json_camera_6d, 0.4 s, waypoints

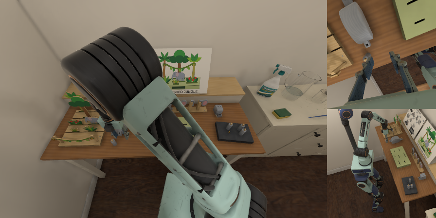R -235 146 690, 0 62 78, 99 8 -7, 52. Base. Camera 746, 0 -63 -78
{"arm": {"position": [-0.235, 0.146, 0.690], "rotation": [0.109, -0.778, 0.619, 0.994, 0.085, -0.068], "gripper": 0.052}, "base": [0.000, 0.000, 0.000]}

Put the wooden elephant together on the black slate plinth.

{"arm": {"position": [-0.301, 0.160, 0.703], "rotation": [0.109, -0.777, 0.620, 0.994, 0.090, -0.061], "gripper": 0.052}, "base": [0.000, 0.000, 0.000]}
